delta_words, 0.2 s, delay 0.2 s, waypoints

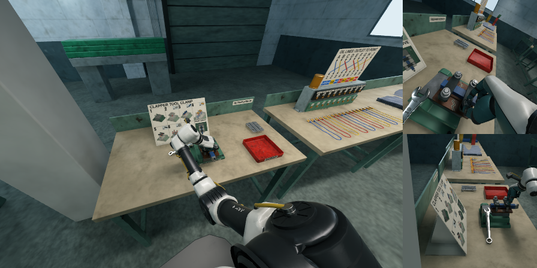R 21 578 557, -8 97 22, 95 1 31, 5, tips 15 33 124, 15 62 125, 6 44 69, -10 41 61, -21 40 55. Base. Camera 1568, 0 65 76, 100 0 0

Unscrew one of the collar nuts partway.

R right 1 away 2 tipnear 4 ccw 56 tipright 5 close 5t501514496i502486495m500500496r500500497l500501497 B500500500
